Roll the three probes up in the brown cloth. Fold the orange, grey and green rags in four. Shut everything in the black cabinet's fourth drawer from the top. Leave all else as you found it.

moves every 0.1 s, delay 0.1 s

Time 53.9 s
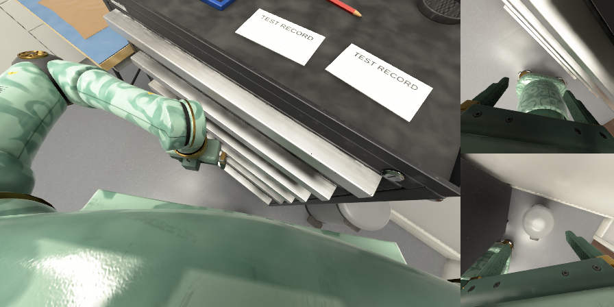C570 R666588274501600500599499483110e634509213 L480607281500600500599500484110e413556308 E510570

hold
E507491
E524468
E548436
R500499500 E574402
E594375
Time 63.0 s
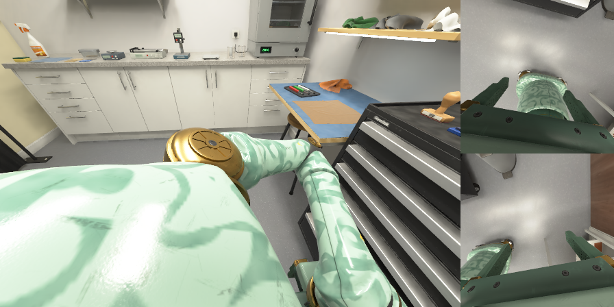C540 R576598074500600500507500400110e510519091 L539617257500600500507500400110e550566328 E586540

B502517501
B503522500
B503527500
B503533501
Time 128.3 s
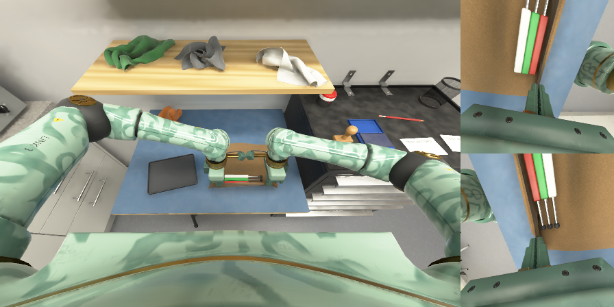C558 R538642303500598479500521598002e602575283 L489643303499598479500479402002e425556305 E500558

hold
L500500499
hold
hold
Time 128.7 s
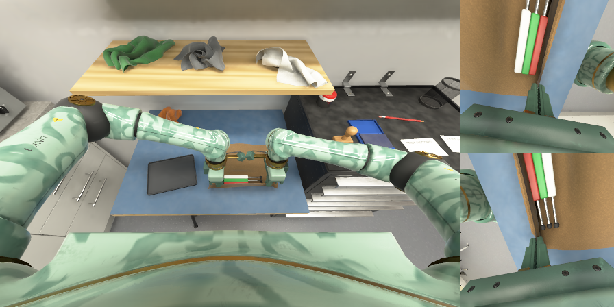C558 R538642302500598479500521598002e602575283 L488643303499598479500479402002e425556305 E500558

hold
R500499500 L500499500
Re502502502 Le499501502
Re503505504 Le497503504
R500499499e505508506 L500499499e496505506
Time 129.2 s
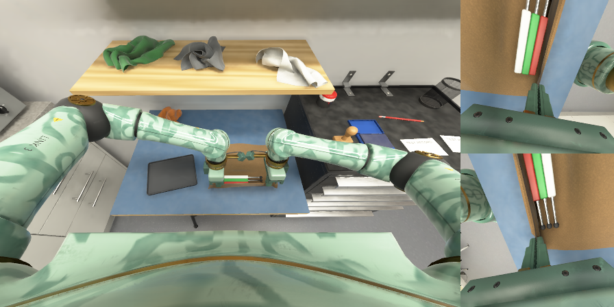C558 R538641302500598479500521598002e602574283 L488642303499598480500480402002e425555306 E500558

Re505509507 Le496505507
Re504509507 Le497506506
R501500500e504507506 L500500500e497505505
Re503506506 Le498505505
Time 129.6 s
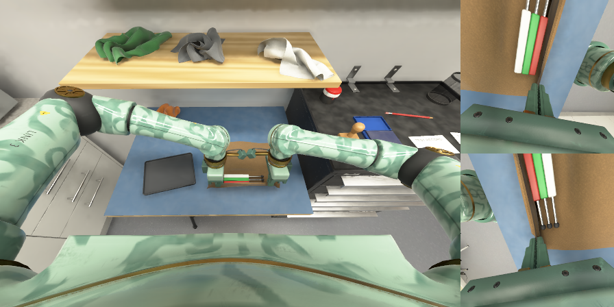C558 R538634300500598480500520598002e604571284 L489635300500598480500480402002e424551306 E500558

R500501499
L499500500
hold
R500500499
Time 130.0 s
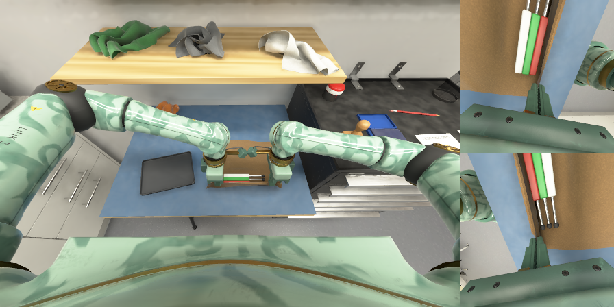C558 R538630299500598479500521598002e605569284 L488631299499598480500480402002e423548306 E500558

hold
hold
R500499501498500500500 L500499501499500500500
R500499502497500500500 L500498502497500500500
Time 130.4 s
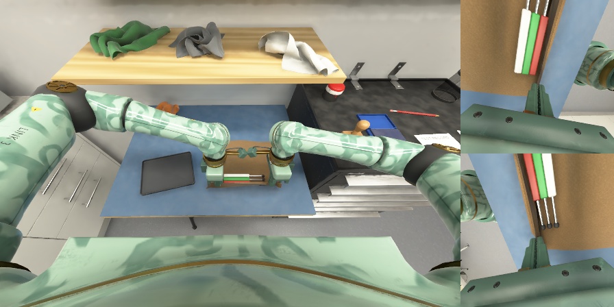C558 R538630299500598479500521598002e605569284 L488632299499598479500479402002e423549306 E500558

R500498504495500500500 L500497504495500500500
R500498506494500500500 L500497506493500500500
R500498507493500499500 L500497507493500500500
R500498506493500499500 L500497506493500500500
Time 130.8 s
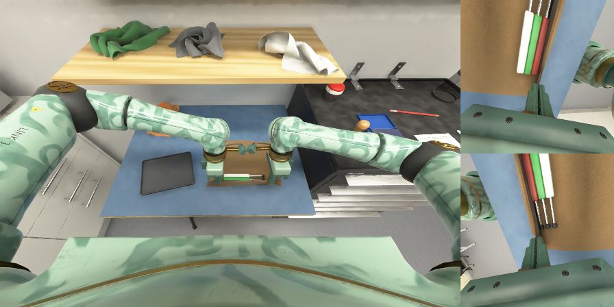C558 R538630301500596473500527596002e603568286 L488631301500596473500473404002e423549306 E500558

R499498506493500500500 L500498506493500500500
R500498506493500500500 L500498506493500500500
R500499506494500500500 L500498506493500500500
R500499506494500500500 L500499506494500500500
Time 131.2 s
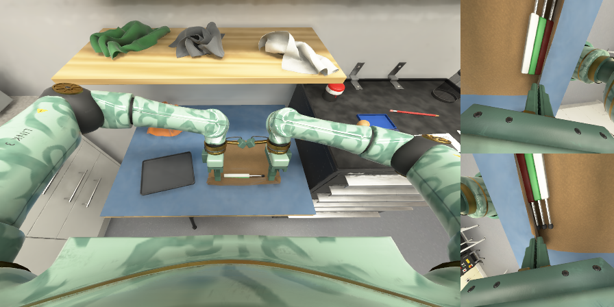C558 R538629303500593462500538593002e600567289 L489630304500593463500463407002e425550306 E500558

R500499507494500500500 L500500506494500500500
R500500507494500500500 L500499505494500500500
R500501506495500500500 L501499506494500499500
R500501506495500500500 L500501506495500500500
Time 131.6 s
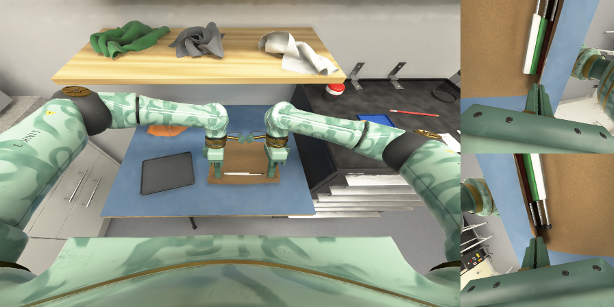C558 R538629306500589454500546589002e596567292 L489629306500589454500454411002e428552306 E500558

R500501506495500500500 L500502506495500500500
R500501507494500500500 L500502506495500500500
R500502507495500500500 L500502506494500500500
R500503506495500500500 L500502505495500500500
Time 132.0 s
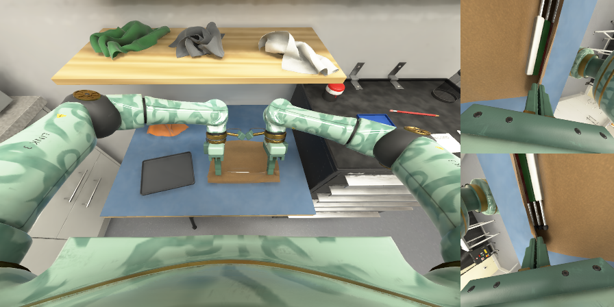C558 R538630309500585447500553585002e592567294 L489630309500585447500447415002e431554306 E500558

R500503504496500500500 L500501504496500500500
R500501503497500499500 L500501503497500500500
R500500502
R500500501
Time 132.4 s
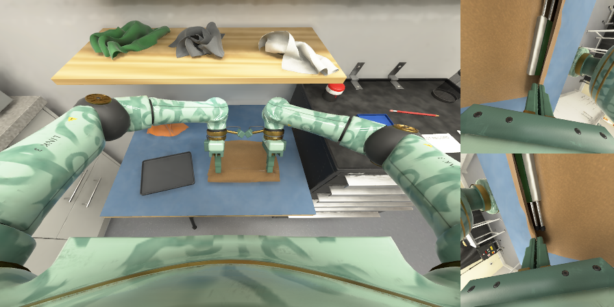C558 R538631311500581442500558581002e588567296 L489631311500581442500442419002e435556306 E500558

hold
hold
R500500500 L499501501
R500501501499500500500 L499502502499500501500
R500503501 L500502502
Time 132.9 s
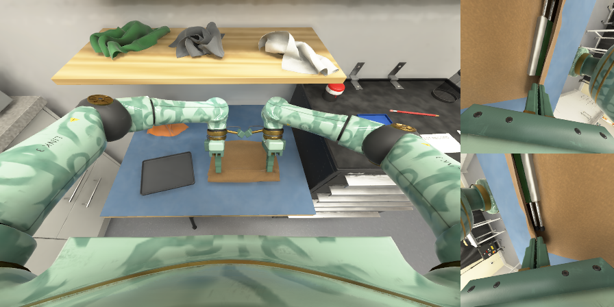C558 R538631312500581442500558581002e588567296 L489631312500581442500442419002e435556306 E500558

R500504502498500500500 L500503502499500500500
R500503502 L500504502498500500500
R499503502499500500500 L500504502
R500504502499500500500 L500504502499500500500
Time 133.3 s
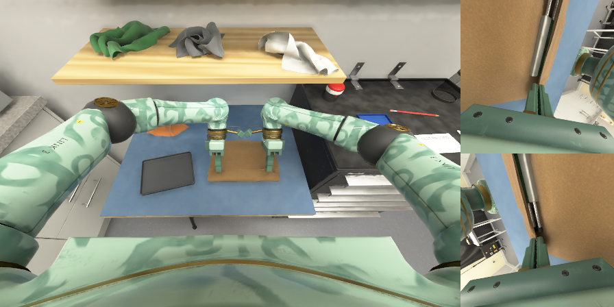C558 R538633313500580439500561580002e586568296 L489633313500580440500440420002e438558305 E500558

R500504502 L500504502499500500500
R500504502 L500504502e503508498
R500504502500500500500 L500504502e501509497
R500504501 L499504501
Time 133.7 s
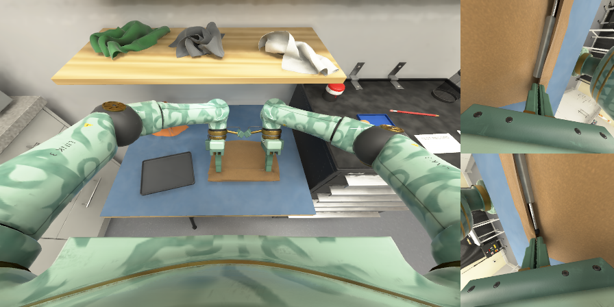C558 R538634314500579439500561579002e584568297 L489634314500579438500438421002e440560305 E500558

R500502501 L500502501
R500501500
hold
L499501500
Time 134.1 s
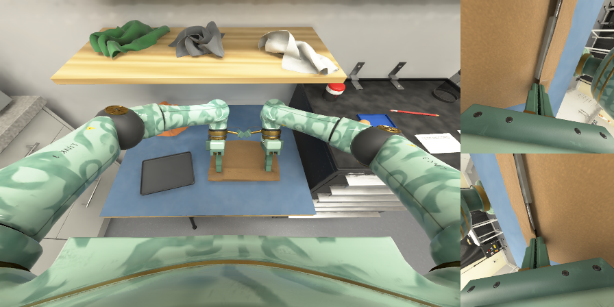C558 R538635314500579438500562579002e583569297 L489635314500579438500438421002e441561304 E500558

hold
hold
R501499500500500500510 L500498499500500500510
R501497500500499500521 L499497499500500500521
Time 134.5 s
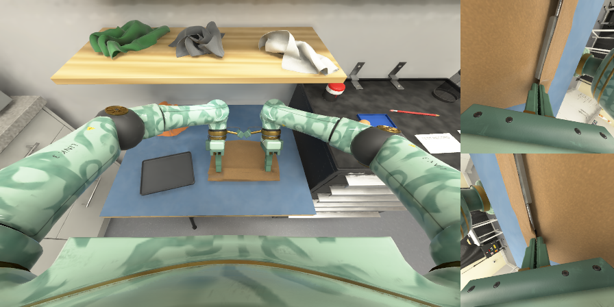C558 R538635314500579438500562579002e583569297 L488635314500579438500438421002e441562304 E500558

R500495500 L500495499
R500495500500500500506 L500496500501500500506
R500494502 L500494502
R500494503501500500506 L500494503501500500506
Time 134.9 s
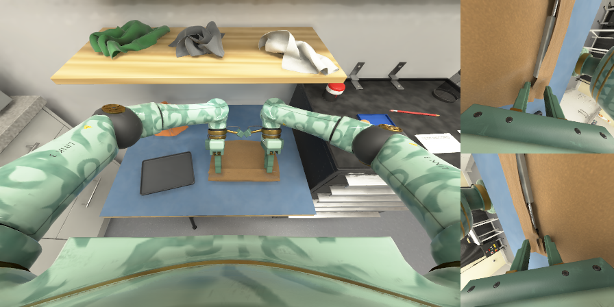C558 R538634314500579438500562579029e583568297 L488634314500579439500439421029e439560304 E500558

R500495504502500500500 L500495504501500500500
R500496504502500500505 L500495504502500500505
R500495505 L500495505
R500495505502500500500 L500495505502500500500
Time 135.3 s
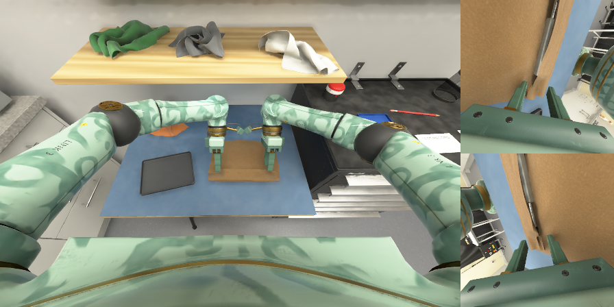C558 R538632316500580440500560580040e584567297 L488632316500580440500440420040e439559305 E500558

R499495504503500500500 L501495504503500500500
R500495503504500500505 L500495503504500500504
R500494503504500500500 L500495503504500500500
R500494503504500500500 L500495503504500500503
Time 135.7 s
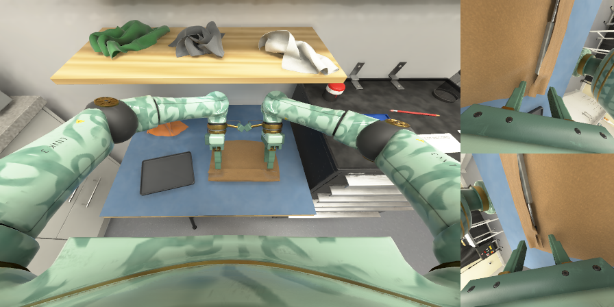C558 R538630318500582443500557582045e585565298 L488630318500582443500443418044e438557306 E500558

R500495503504500500500 L500494503504500500500
R500495502504500500504 L500494503504500500500
R500494502504500500500 L500493503504500500500
R500494502504500500500 L500494502504500500503
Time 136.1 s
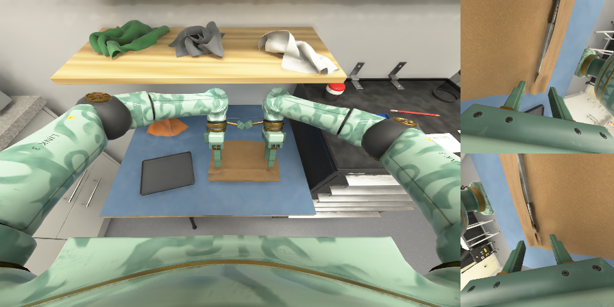C558 R538628319500586448500552586049e587564297 L488628319500586448500448414047e436555306 E500558

R500495502503500500500 L499495501504500500500
R500496501502500500500 L500496501
R500497500
L500499500
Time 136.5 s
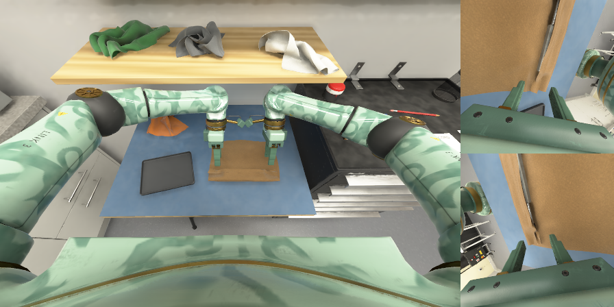C558 R538626320500588452500548588049e589563297 L488626320500588453500453412050e433553307 E500558

hold
hold
R500499498504500500500 L503499496503500500503
R499497495507500500496 L507499493507500500506
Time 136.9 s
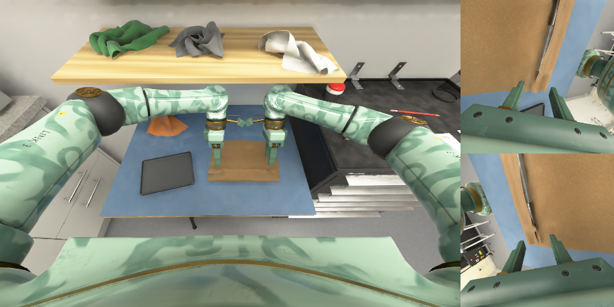C558 R538625320500588453500547588049e589563297 L489625320500588453500453412050e434552307 E500558

R499495491511500500500 L510499490510500500500
R499494489514500500497 L512499488513500500504
R499494488516500501500 L513499488514500499500
R499495488515501501500 L512499489514500499500
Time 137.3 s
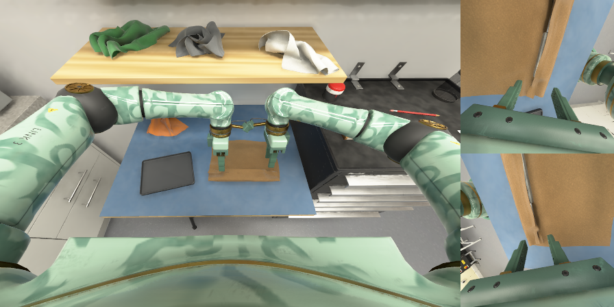C558 R538623317500595470500530595042e595562294 L493625316500595468500468405060e431550307 E500558

R498496487515501500500 L510500491512500500500
R498496487515500500495 L508501492511500500500
R498496486515500500500 L507503492509500500500
R498496484515500500500e511506489 L507505492508500500503e505497501
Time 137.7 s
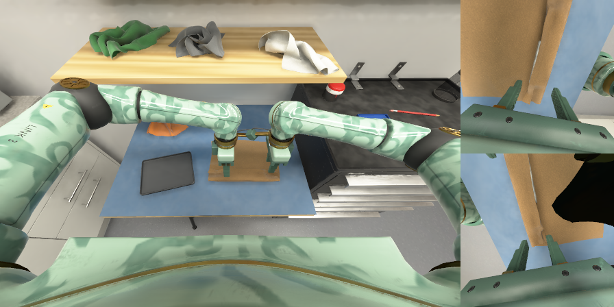C558 R537622312500600492500508600037e603563289 L497626312500599485500485401060e430548307 E500558

R497496483515500500500 L507507493507500500500e506499501
R497496483516499500496 L505508494506500500500e505502500
R497497484516499500500 L504509496506500499500e504503500
R496497484516500501500 L502508498507500499500e503502500
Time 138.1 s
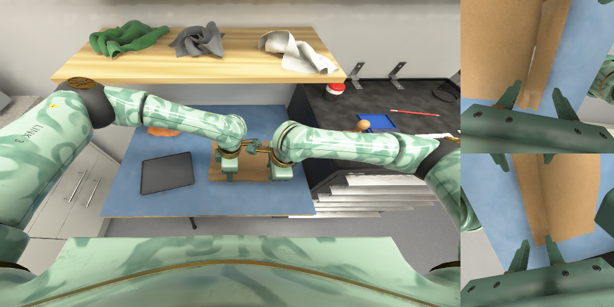C558 R536620305500599516500484599033e606565285 L500629310500600495500495400063e432548308 E500558

R495498484515500500500 L501508499e502505499
R495499485514500500500 L500507499
R495500487512500500500 L500506500
R497500490509500500497 L500504500
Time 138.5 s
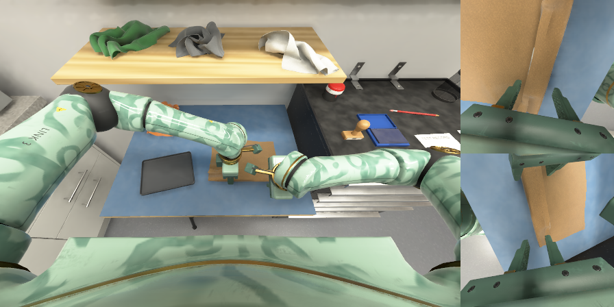C558 R534619298500593537500463593033e606570283 L500632310501600500500500400063e433550307 E500558

R498500495505500500500
hold
hold
hold
hold
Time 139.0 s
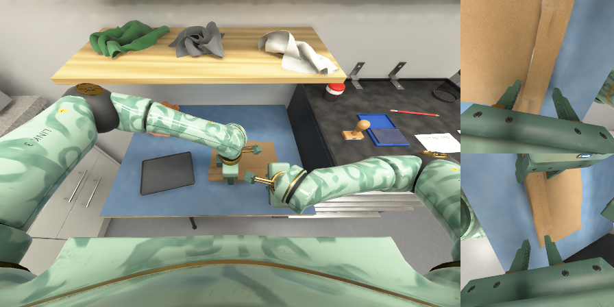C558 R533620297500590543500457590030e604573282 L500633310501600500500500400063e433551307 E500558

hold
L500500500
L500501500
L500503499
L500504499500500501500
L500504500
L500504500
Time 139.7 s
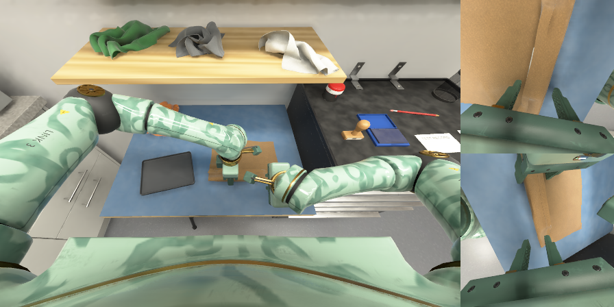C558 R533620297500590543500457590030e604573282 L500634309500600500500500400063e434551307 E500558

L500504500
L500504500
L500504499
L500503499
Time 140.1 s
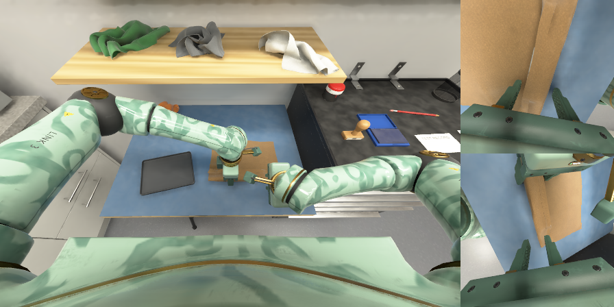C558 R533620297500590543500457590030e604573282 L500636310500600500500500400063e434553307 E500558

hold
L500500500
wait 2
L500500500500500500493
hold
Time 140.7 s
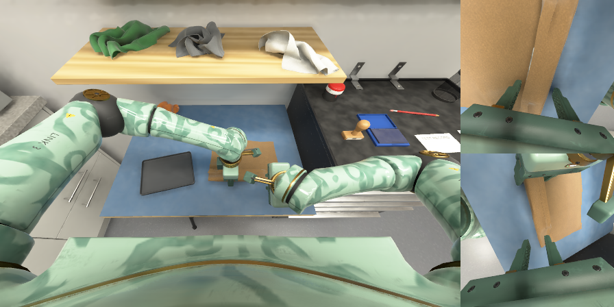C558 R533620297500590543500457590030e604573282 L500637310500600500500500400063e434553307 E500558

hold
L500499500500500500493
hold
L500500500500500500493
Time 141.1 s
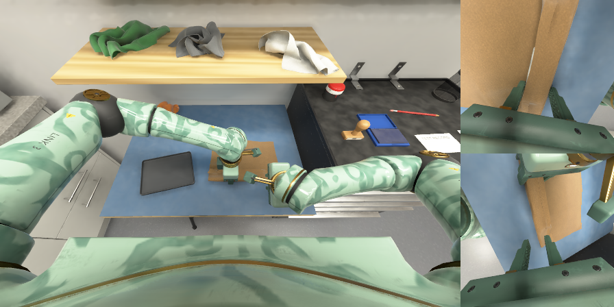C558 R533620297500590543500457590030e604573282 L500637310500600500500500400049e434553307 E500558

L500500499
L500500499500500500493
hold
hold
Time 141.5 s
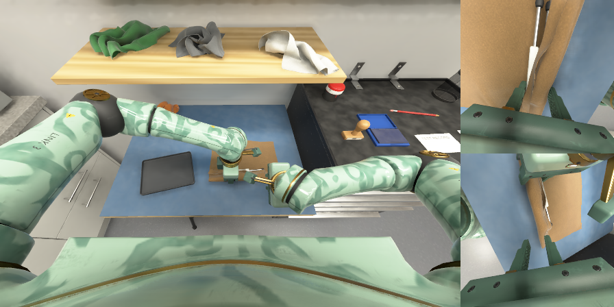C558 R533620297500590543500457590030e604572282 L500637310500600500501500400044e434553307 E500558

hold
L500500499500501500504
hold
L500500499500501500504
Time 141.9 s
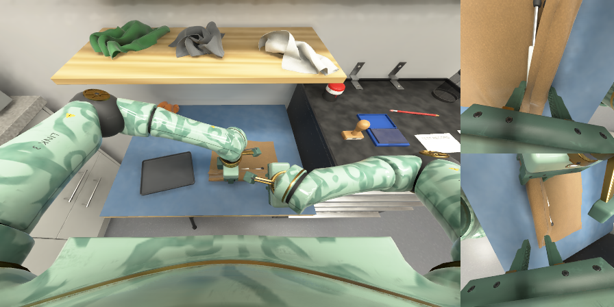C558 R533620297500590543500457590030e604573282 L500637310500600500501500400043e434553307 E500558

hold
L500500499500501500504
hold
hold
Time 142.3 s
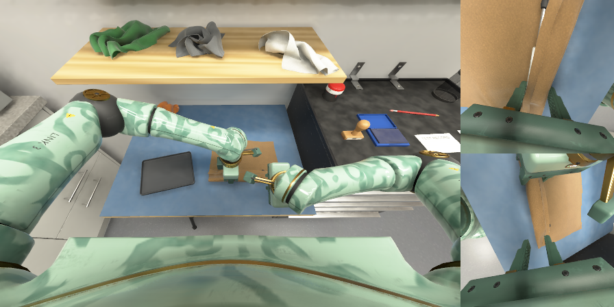C558 R533620297500590543500457590030e604573282 L500637310500600501500501400042e434553307 E500558

hold
hold
hold
hold
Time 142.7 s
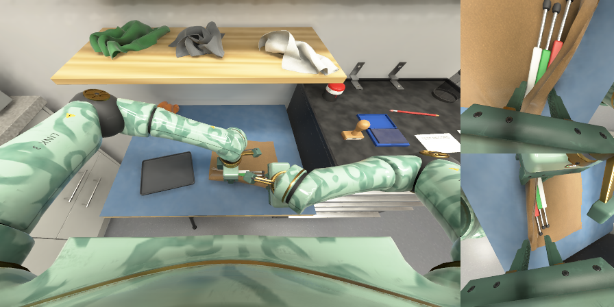C558 R533620297500590543500457590030e604573282 L500637310500600501500501400042e434553307 E500558

hold
hold
hold
hold
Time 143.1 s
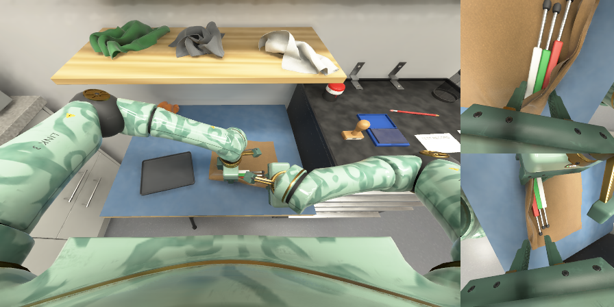C558 R533620297500590543500457590030e604573282 L500637310500600501500501400042e434553307 E500558

hold
hold
hold
hold
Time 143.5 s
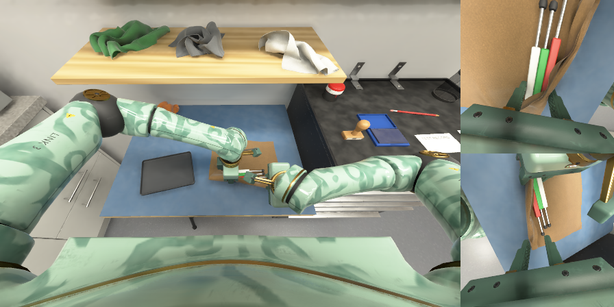C558 R533620297500590543500457590030e604573282 L500637310500600500501500400043e434553307 E500558

hold
hold
hold
hold
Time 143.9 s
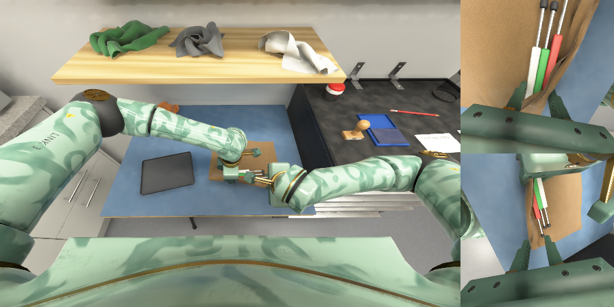C558 R533620297500590543500457590030e604573282 L500637310500600501500501400042e434553307 E500558

hold
hold
hold
hold
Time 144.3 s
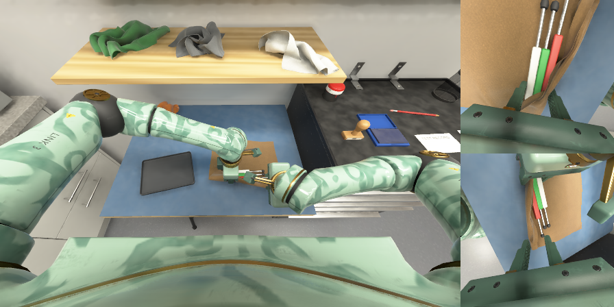C558 R533620297500590543500457590030e604573282 L500637310500600501500501400042e434553307 E500558

hold
hold
hold
hold
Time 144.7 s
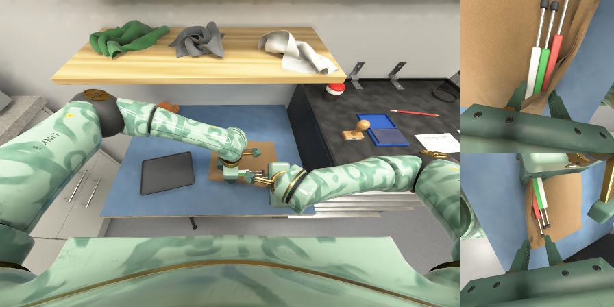C558 R533620297500590543500457590030e604573282 L500637310500600501500501400042e434553307 E500558

hold
hold
hold
hold
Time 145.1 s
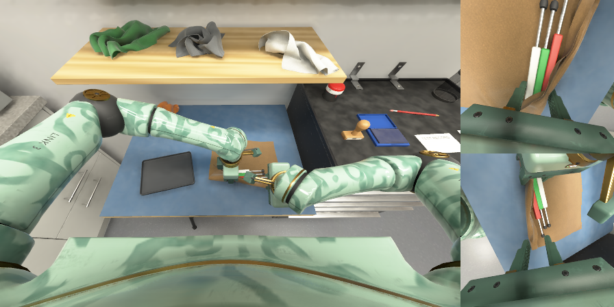C558 R533620297500590543500457590030e604573282 L500637310500600501500501400042e434553307 E500558

hold
hold
hold
hold
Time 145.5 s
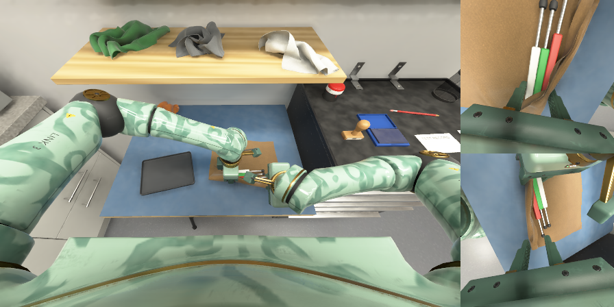C558 R533620297500590543500457590030e604573282 L500637310500600501500501400042e434553307 E500558

hold
hold
hold
hold
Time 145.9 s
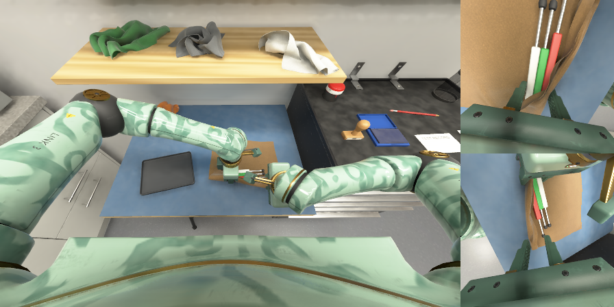C558 R533620297500590543500457590030e604573282 L500637310500600501500501400042e434553307 E500558

hold
hold
hold
hold
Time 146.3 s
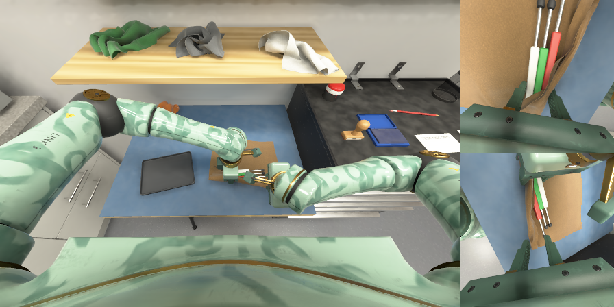C558 R533620297500590543500457590030e604573282 L500637310500600501500501400042e434553307 E500558

hold
L500500500500500500504
hold
hold
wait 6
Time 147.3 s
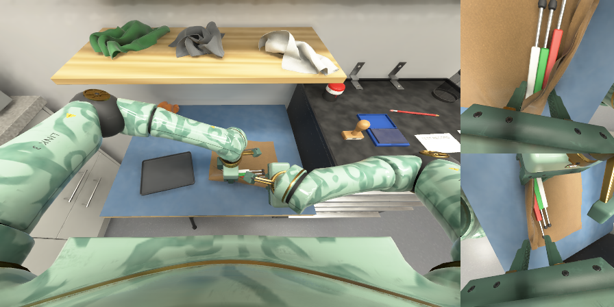C558 R533620297500590543500457590030e604573282 L500637310500600501500501400041e434553307 E500558

hold
hold
hold
hold
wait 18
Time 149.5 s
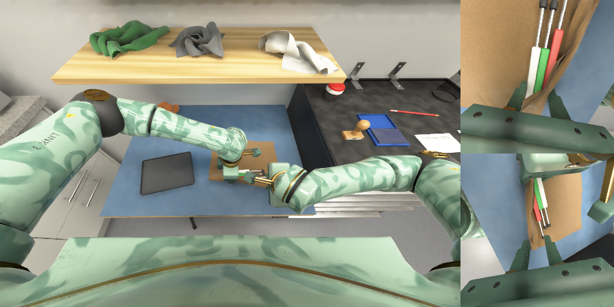C558 R533620297500590543500457590030e604573282 L500637310500600501500501400041e434553307 E500558

hold
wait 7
L500500499500500500517
hold
hold
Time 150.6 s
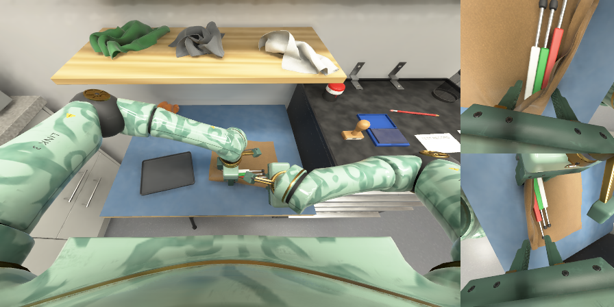C558 R533620297500590543500457590030e604572282 L500637310500600501500501400058e434553307 E500558

hold
L500499500
L499496500
L499492500
L499489500
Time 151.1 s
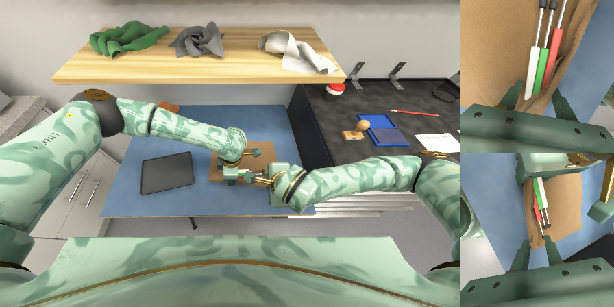C558 R533620297500590543500457590030e604572282 L500637310500600500500500400058e434553307 E500558

L499487500499501500497
L497486500
L495487499
L493488499
